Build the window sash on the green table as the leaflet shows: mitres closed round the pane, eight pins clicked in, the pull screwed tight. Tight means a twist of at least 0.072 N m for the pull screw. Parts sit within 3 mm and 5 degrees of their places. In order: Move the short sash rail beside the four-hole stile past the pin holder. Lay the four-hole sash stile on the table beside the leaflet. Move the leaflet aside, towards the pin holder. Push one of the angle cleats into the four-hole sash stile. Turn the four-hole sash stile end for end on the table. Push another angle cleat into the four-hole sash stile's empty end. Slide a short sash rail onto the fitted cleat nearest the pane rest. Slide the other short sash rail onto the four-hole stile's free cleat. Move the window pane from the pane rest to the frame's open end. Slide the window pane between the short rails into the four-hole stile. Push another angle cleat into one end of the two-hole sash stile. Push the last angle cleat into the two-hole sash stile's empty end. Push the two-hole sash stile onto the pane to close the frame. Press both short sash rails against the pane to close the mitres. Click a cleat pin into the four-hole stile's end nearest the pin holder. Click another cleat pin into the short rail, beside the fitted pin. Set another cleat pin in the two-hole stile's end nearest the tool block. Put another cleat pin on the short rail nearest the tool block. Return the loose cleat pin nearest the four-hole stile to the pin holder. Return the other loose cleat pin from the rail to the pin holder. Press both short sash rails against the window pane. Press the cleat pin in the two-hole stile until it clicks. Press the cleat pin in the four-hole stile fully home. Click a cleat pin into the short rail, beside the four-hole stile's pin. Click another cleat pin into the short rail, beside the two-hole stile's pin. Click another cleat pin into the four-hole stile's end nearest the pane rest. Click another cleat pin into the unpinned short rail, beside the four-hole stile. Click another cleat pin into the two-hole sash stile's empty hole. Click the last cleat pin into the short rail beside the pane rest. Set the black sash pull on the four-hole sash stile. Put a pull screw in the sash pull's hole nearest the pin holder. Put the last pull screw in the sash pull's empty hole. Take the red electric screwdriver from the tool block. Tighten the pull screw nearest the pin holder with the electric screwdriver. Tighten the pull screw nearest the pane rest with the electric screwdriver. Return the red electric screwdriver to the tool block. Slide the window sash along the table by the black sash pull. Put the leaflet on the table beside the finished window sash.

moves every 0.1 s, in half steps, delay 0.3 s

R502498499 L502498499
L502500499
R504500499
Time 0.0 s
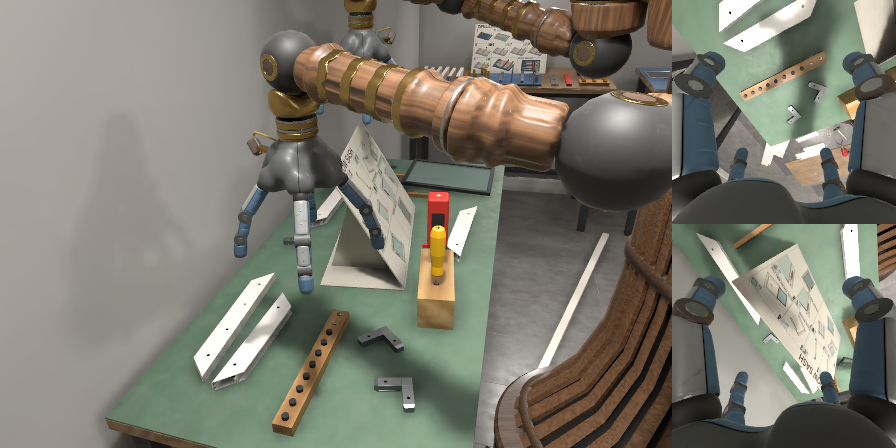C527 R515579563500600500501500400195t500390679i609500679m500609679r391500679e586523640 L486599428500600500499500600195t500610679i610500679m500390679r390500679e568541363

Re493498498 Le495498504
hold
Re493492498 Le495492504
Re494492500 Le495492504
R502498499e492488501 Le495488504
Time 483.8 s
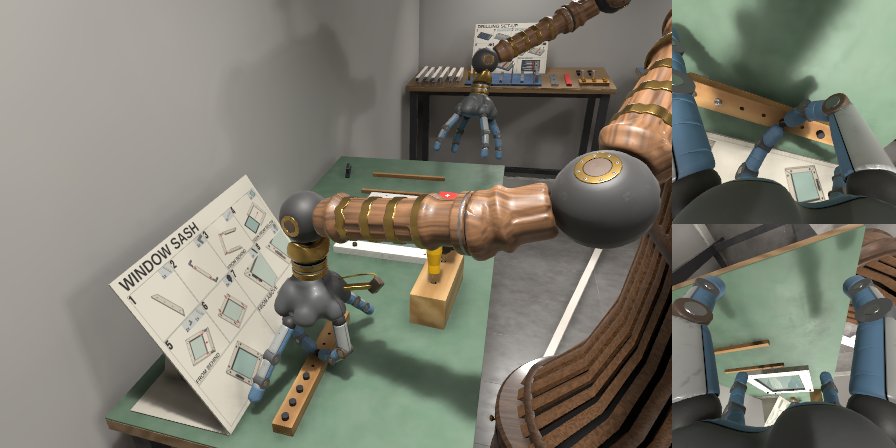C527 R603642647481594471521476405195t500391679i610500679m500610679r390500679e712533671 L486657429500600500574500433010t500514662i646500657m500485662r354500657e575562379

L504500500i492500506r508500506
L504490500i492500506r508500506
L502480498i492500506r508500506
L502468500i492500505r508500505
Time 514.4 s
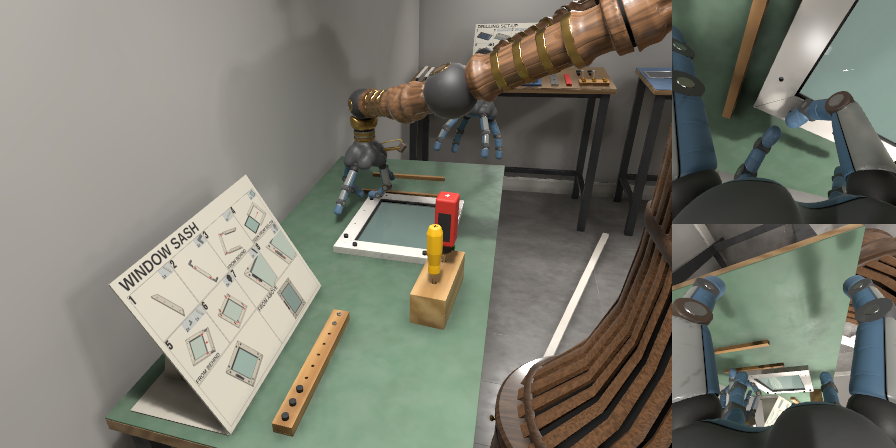C527 R603642647481594471521476405195t500391679i610500679m500610679r390500679e712533671 L517657597501600499580499440016t500516658i643500660m500480663r354500658e557560504

L513480487
L523482481t500505503
L523488483t500497497
Lt500495494
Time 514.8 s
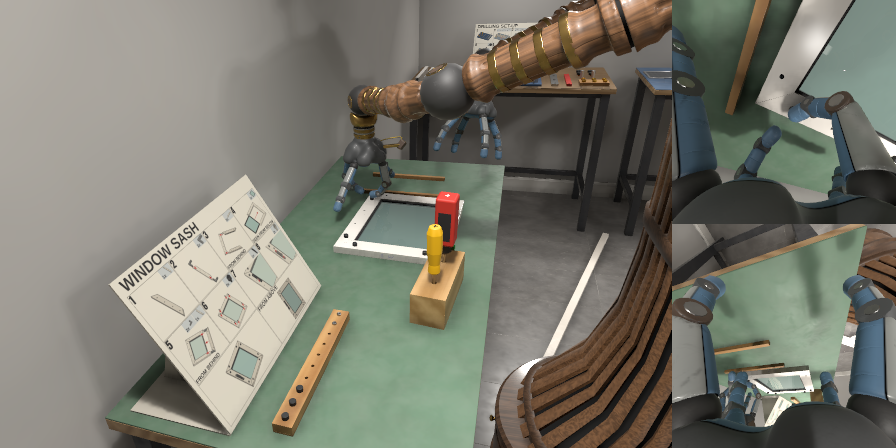C527 R603643647481594471521476405195t500391679i610500679m500610679r390500679e712533671 L517654596500600499580499440023t500523668i643500660m500480663r354500658e556559503

L504498496
hold
Lt500499499
hold
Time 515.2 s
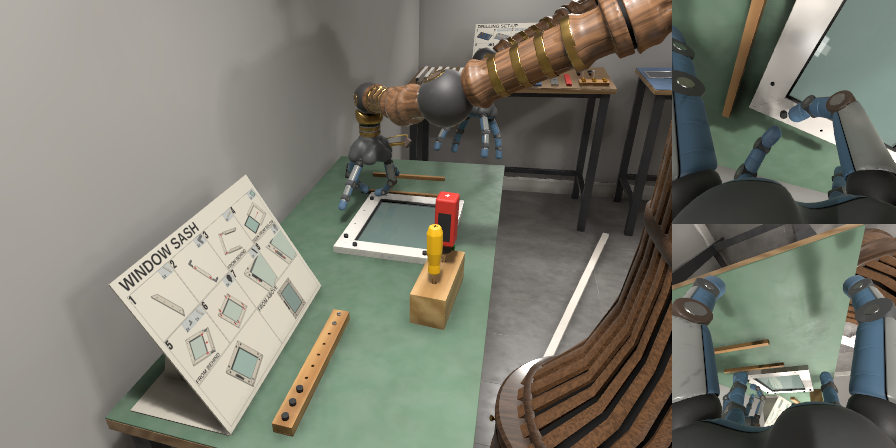C527 R603642647481594472521476405195t500391679i610500679m500610679r390500679e712533671 L520652594500600500580500440021t500521664i643500660m500480663r354500658e554561497

hold
L502508498
L502520498
L502522498
L502516498502500502500
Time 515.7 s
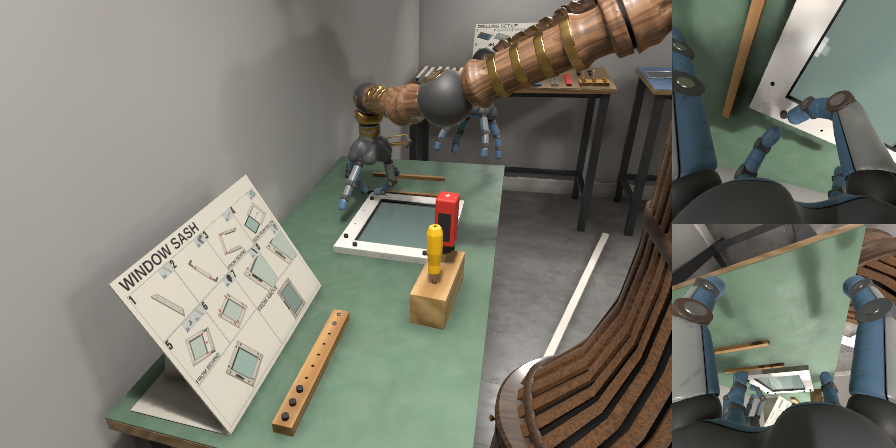C527 R603642647481594471521476405195t500391679i610500679m500610679r390500679e712533671 L520652594500600500580500440020t500520663i643500660m500480663r354500658e554561496

L502508498
hold
hold
hold
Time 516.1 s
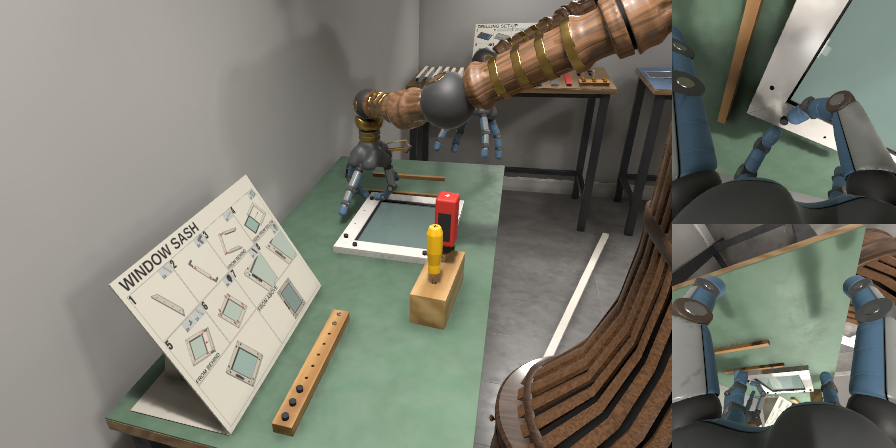C527 R603643647481594471521476405195t500391679i610500679m500610679r390500679e712533671 L520657594500600500580500440020t500520663i643500660m500480663r354500658e555563498

Lt500495500i503500497m500505500
hold
Lt500495500m500505500
Lt500495500m500505500
Lt500495500m500505500
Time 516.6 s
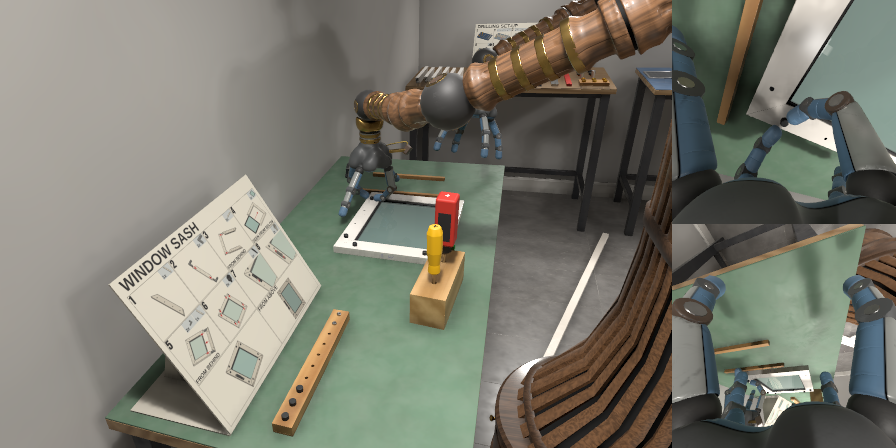C527 R603642647481594471521476405195t500391679i610500679m500610679r390500679e712533671 L520657594500600500580501440015t500517663i643500661m500482663r354500658e555563497

Lt500499500m500501500
Lt500499498i502500498m500502497r503500502
Li501500499r505500504
L502498498i500500499r506500505
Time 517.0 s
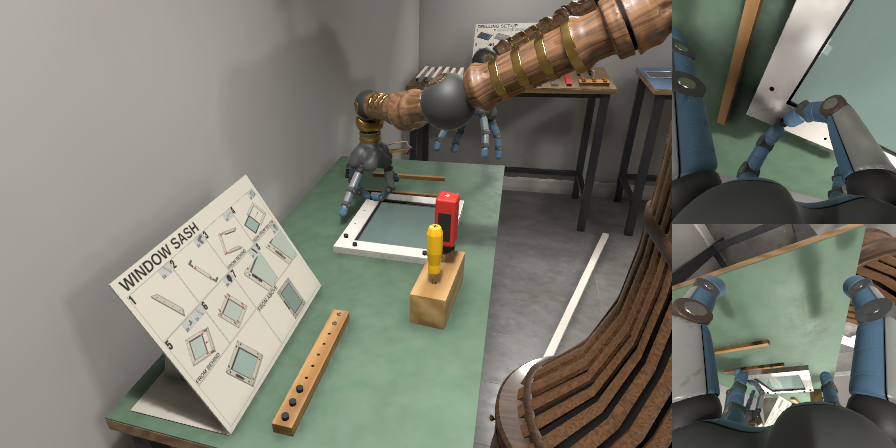C527 R603642647481594471521476405195t500391679i610500679m500610679r390500679e712533671 L520657594500600501580501440007t500513664i642500661m500487664r354500658e555563497

L502492498t500499499i501500499m500502499
L502486498i501500499r504500503e497486508
L502482496r503500502
L500474496r502500502
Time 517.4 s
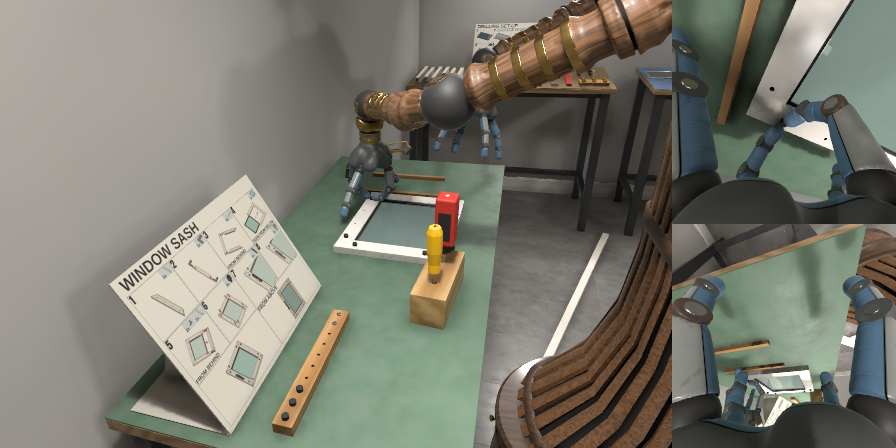C527 R603643647481594471521476405195t500391679i610500679m500610679r390500679e712533671 L520657594500600500580500440008t500513663i639500664m500486662r359500662e555563497

L502466498r501500501
L502470498
Lt500496501i509500492m500503501r491500493
L502496498
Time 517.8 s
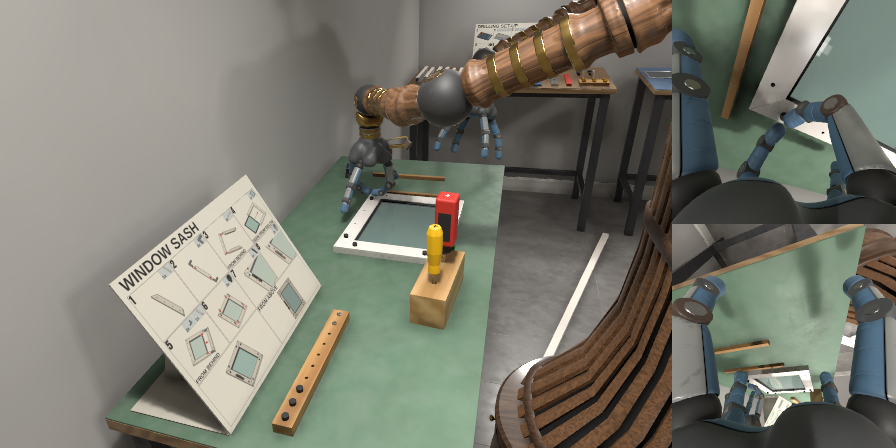C527 R603642647481594471521476405195t500391679i610500679m500610679r390500679e712533671 L520653594499600501580501440005t500513662i637500665m500488662r362500664e553561496

Lt500496501i508500493m500504501r493500494
Lt500500499m501500500
Lt500499499i502500498m500502499r501500501
Lt500498499i499500500m500503498r501500501
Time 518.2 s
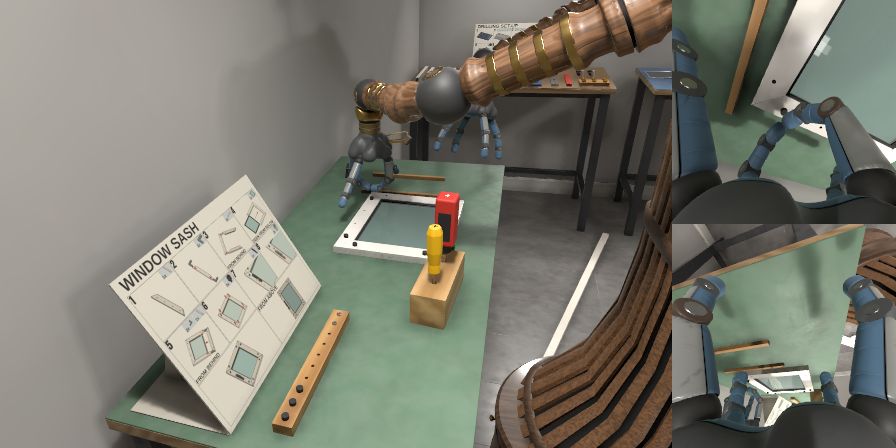C527 R603642647481594471521476405195t500391679i610500679m500610679r390500679e712533671 L520650594500600501580501440000t500509663i641500662m500490663r355500658e552560496

Li499500501r501500501
Lm500502499r502500501
L499486486t500501499i504500496m500500499r501500501
L496472468t500506500i504500496m500494500r498500498
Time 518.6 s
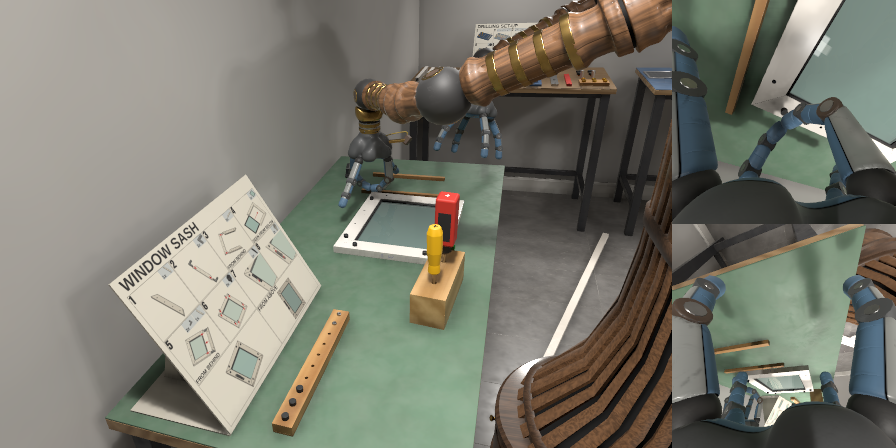C527 R603642647481594471521476405195t500391679i610500679m500610679r390500679e712533671 L520650594500600500580501440000t500508663i640500663m500492663r357500660e553560496

L488462437500502500500t500511500i505500496m500489500r496500496
L482460407t500511501m500489501r497500497e468500412
L477460387t500507500r495500496e469500396
L475458381500502498500i505500496r495500496e475500393
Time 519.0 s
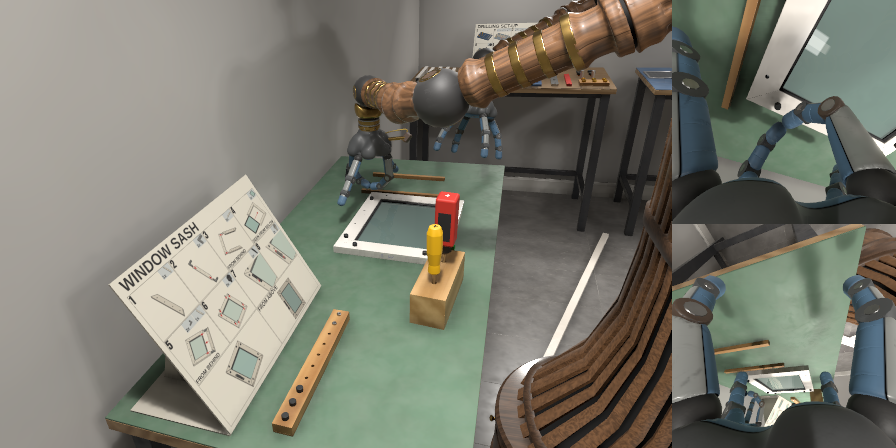C527 R603643647481594471521476405195t500391679i610500679m500610679r390500679e712533671 L519646590499600501580501440003t500512663i639500663m500489662r357500661e551559492

L475460381r496500496e481496395
L476460381498504498500i502500498r499500499e488492399
L474462379r498500498e494492400
L474468377498502498500e498492404
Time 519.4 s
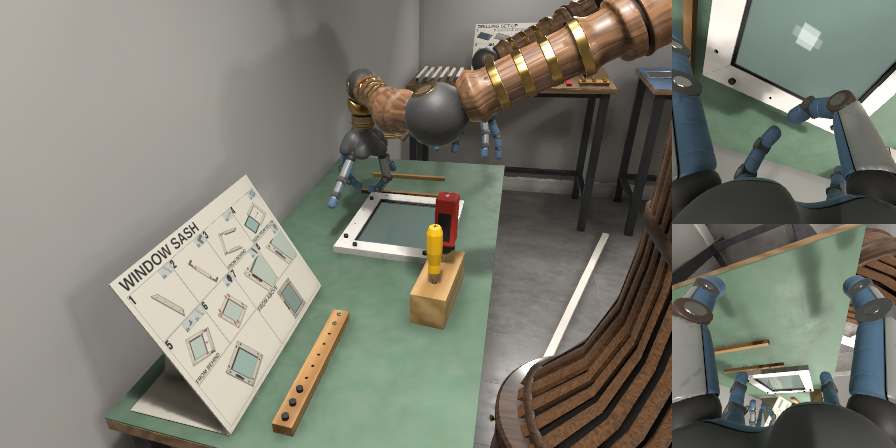C527 R603642647481594471521476405195t500391679i610500679m500610679r390500679e712533671 L514637566499600502579502439022t500521663i645500659m500480663r355500658e544560467

L474476375498502498500e506494403
L474480373498502498500e512494405
L472486374498502498500e516494407
L472494374498502498500e520494411
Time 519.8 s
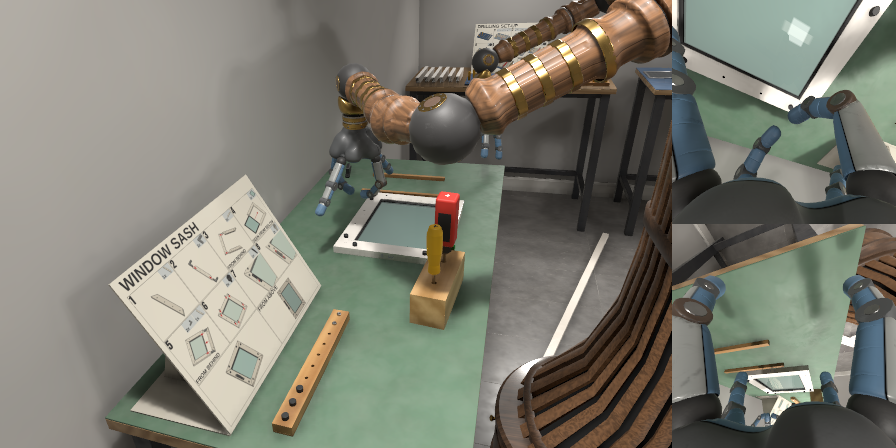C527 R603643647481594471521476405195t500391679i610500679m500610679r390500679e712533671 L508630539499600501578502437022t500521663i646500658m500480663r356500659e543559442

L474498373498502498500e527494414
L474498373498502498500e529492418
L474500373498502498500e531492422
L474500375e533492426
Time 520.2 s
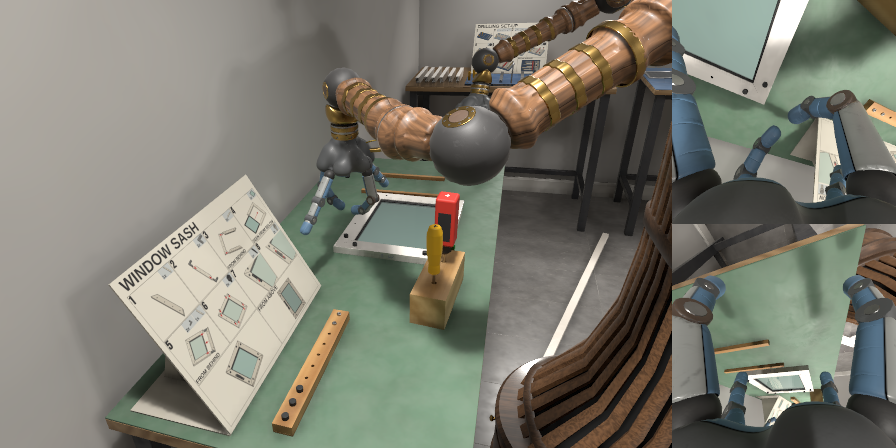C527 R603642647481594471521476405195t500391679i610500679m500610679r390500679e712533671 L502627512499600501577501436022t500521663i646500658m500480663r356500659e547558419

L474502375498502500500e536490430
L474506375e538490433
L474510375500502500500e538494441
L474518375500502500500e537494448
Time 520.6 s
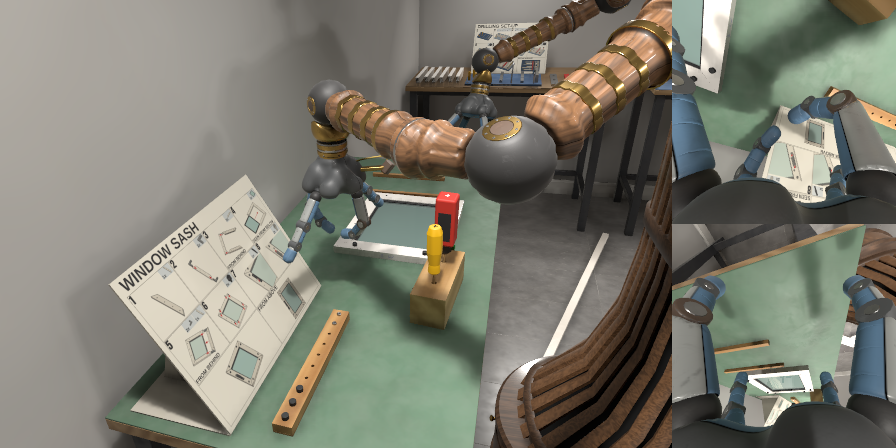C527 R603642647481594471521476405195t500391679i610500679m500610679r390500679e712533671 L496628484500600501576501435022t500521663i646500658m500480663r356500659e555557400

L476528377498502500500e535498456
L476532381498502500500e534500462
L477538383500502500500e530502468
L475542383500502500500e526502474
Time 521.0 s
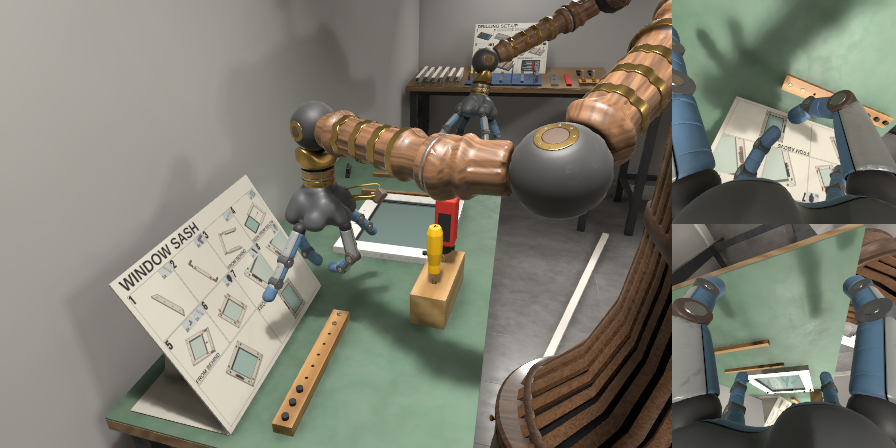C527 R603642647481594471521476405195t500391679i610500679m500610679r390500679e712533671 L489631457500600501574501433022t500521663i646500658m500480663r356500659e564556386

L477542383e523504481
L477542385498502502500e519504485
L477546395e513506491
L482548405498502502500e506510500
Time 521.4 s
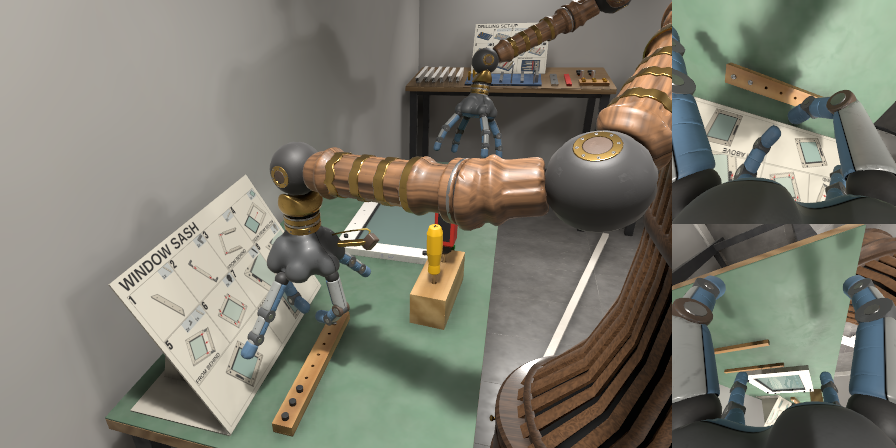C527 R603642647481594471521476405195t500391679i610500679m500610679r390500679e712533671 L484640431501600501573500432022t500521663i646500658m500480663r356500659e572556378

L488546437e501512508
L494542474
L500534496
L502526502
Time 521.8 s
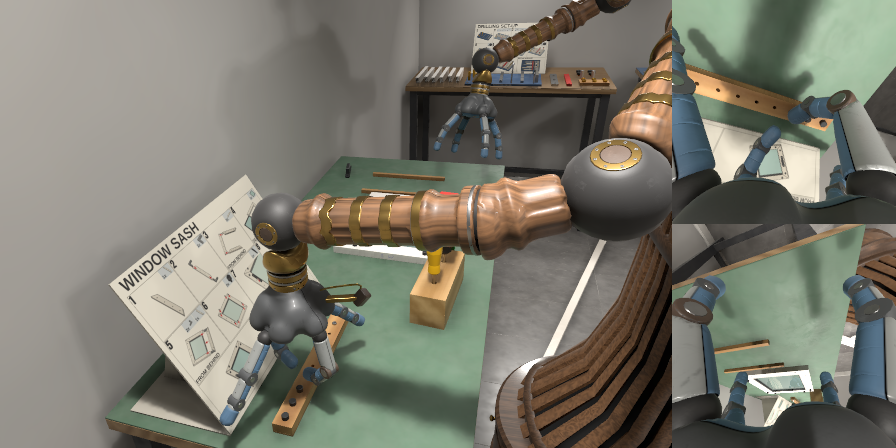C527 R603642647481594472521476405195t500391679i610500679m500610679r390500679e712533671 L479651408501600501572500430022t500521663i646500658m500480663r356500659e575557375

L502514502
hold
Lt500500501
Lm501499501
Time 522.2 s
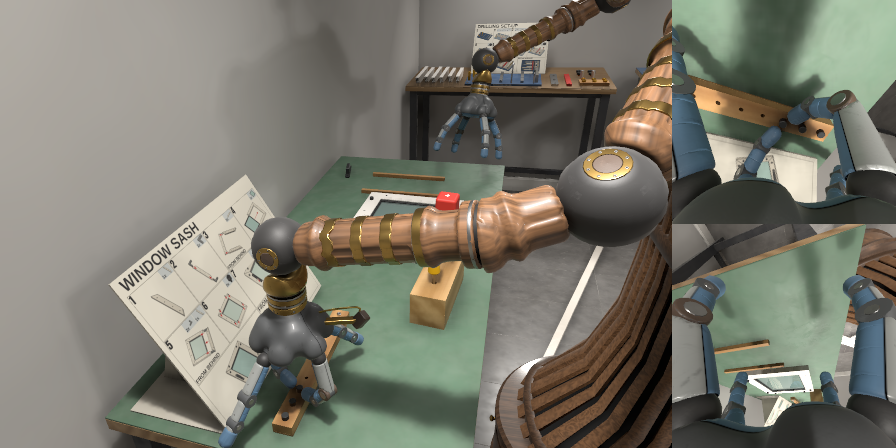C527 R603642647481594472521476405195t500391679i610500679m500610679r390500679e712533671 L478657407500600500572500430021t500521662i646500658m500480662r356500659e575560378

Lr498500498
Lt500496501m500504501
hold
Lt500496501
Lt500496501m500504501
Lt500496501m500504501
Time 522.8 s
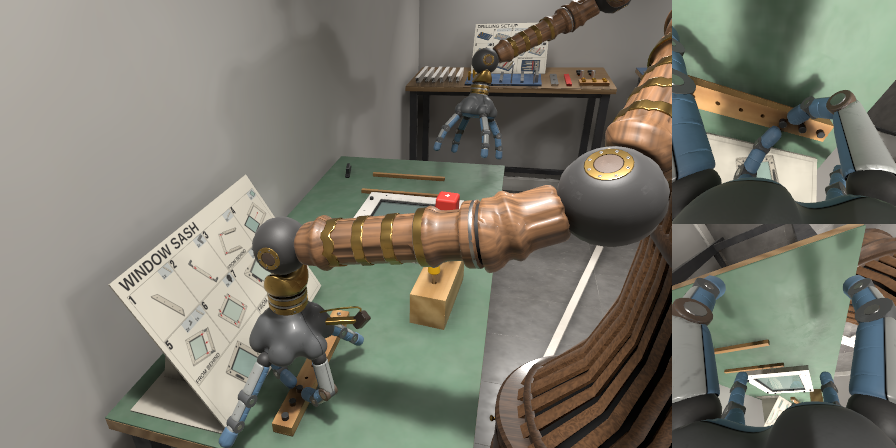C527 R603642647481594471521476405195t500391679i610500679m500610679r390500679e712533671 L478657407500600500572500430020t500520662i646500658m500480662r356500660e575561378

Lt500496501
Lt500500499i499500501m500501499r498500498
Lt500499498i494500505m500503497r502500502
L502502500i493500506r506500505
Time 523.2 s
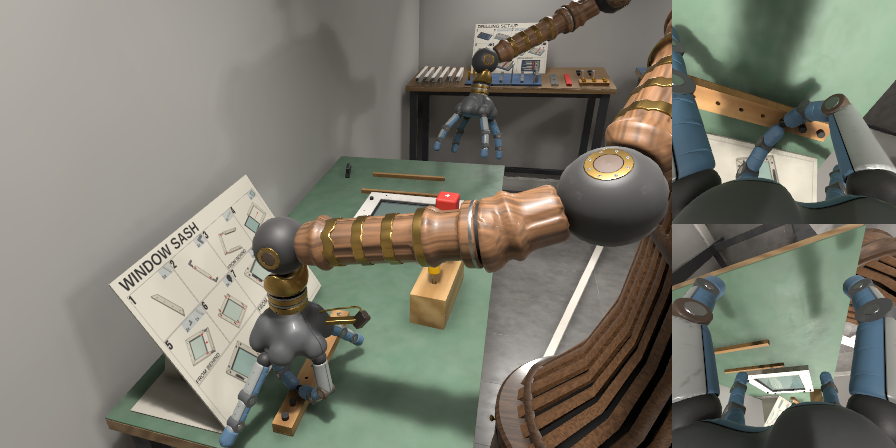C527 R603642647481594471521476405195t500391679i610500679m500610679r390500679e712533671 L478657407500600500572500430008t500514662i646500658m500486662r356500660e575561378

L502494500t500498499i492500506m500504498r507500506
L502482500i492500506r507500505
L502470500t500499500i492500506m500503499
L505454510i492500505m500502500r501500500
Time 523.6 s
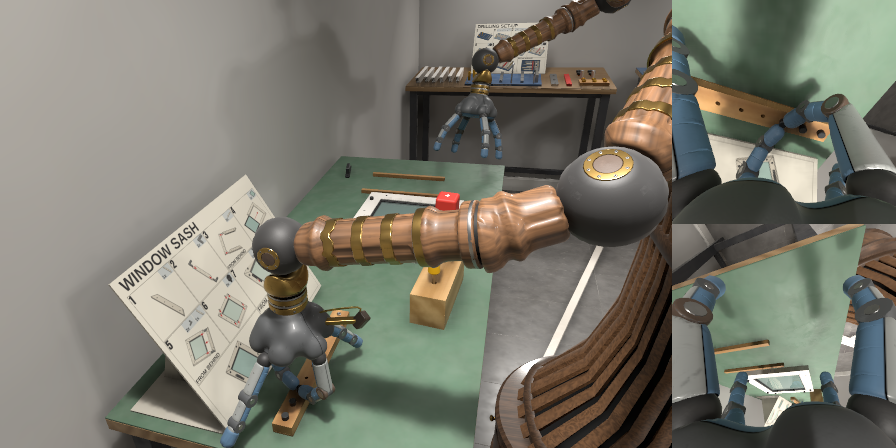C527 R603642647481594471521476405195t500391679i610500679m500610679r390500679e712533671 L478658407500600500572500430007t500513661i641500661m500486661r359500662e575561378

L509442523r502500501e495476488
L515446549500502500500i498500501r503500502e492478493
L523456577500504498500t500498499e486488505
L528462592502504498500m501503498e485496511
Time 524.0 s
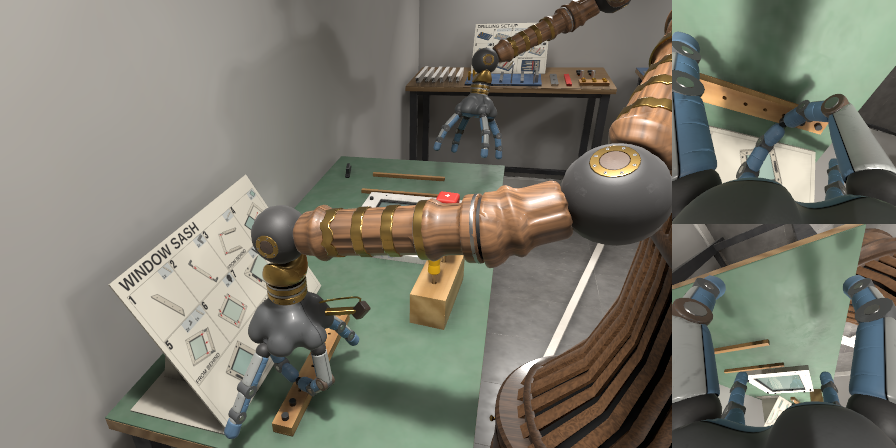C527 R603642647481594472521476405195t500391679i610500679m500610679r390500679e712533671 L479651408500600500572500430008t500514662i632500668m500486662r367500668e576559376

L528464594502504500500m501504497r502500501e483496513
L528464594500504500500t500497498i498500501r502500501
L528464596500504498500i496500503m500505497r504500502
L528464594502504498500i494500504r505500503
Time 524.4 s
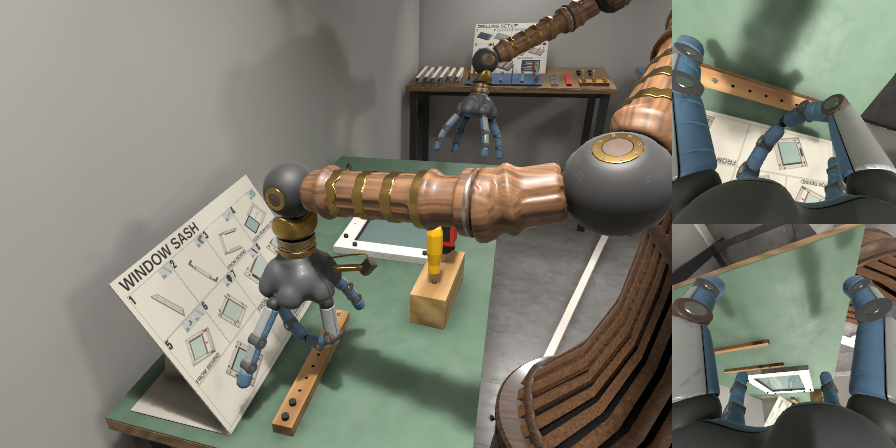C527 R603642647481594472521476405195t500391679i610500679m500610679r390500679e712533671 L483641423500600500570500429008t500514662i630500669m500486663r369500669e575555375

L528466594502504498500i494500503r506500503e468494530
L528470596502504500500i496500502m499504497e464492534
L528474598500504500500i497500501r503500502e462498540
L528478596500506498500e463504546
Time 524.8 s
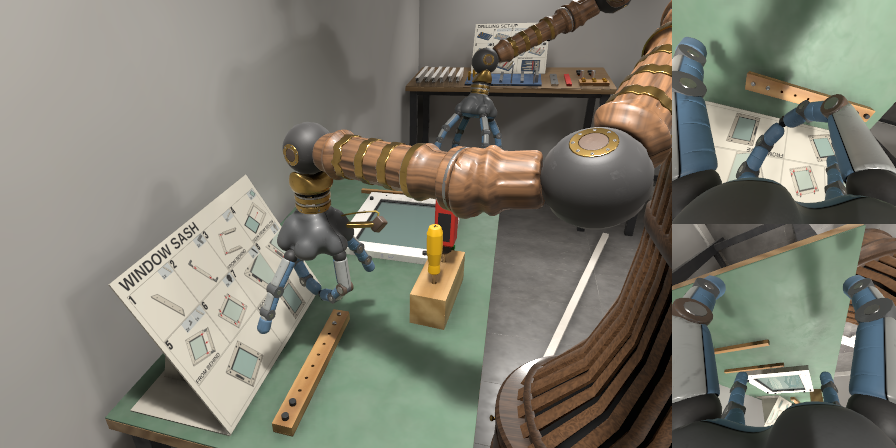C527 R603642647481594472521476405195t500391679i610500679m500610679r390500679e712533671 L489633445499600500568500427007t500513662i627500672m500487662r373500671e570555379

L528482598e463502548
L530488598502504500500r501500500e463504552
L530492598502504500500i501500500e464506558
L528496598502504500500t500497498e464508564
